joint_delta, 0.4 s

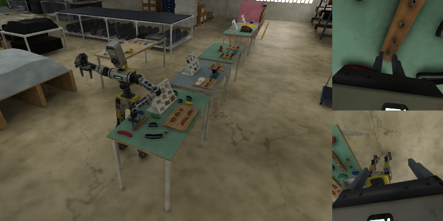R joints 128 47 -85 101 -55 115 -116, 348 -206 450, 0 0 -100, 0 -100 0, 110. L joints 80 72 -105 103 -99 67 -137, 389 373 40, -1 0 -100, -18 98 1, 24. Torso joints 486. Base. Camera 1741 1388 1313, -75 -37 -54, -45 89 1

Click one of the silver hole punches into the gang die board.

L487495496493492479498482 B500500500
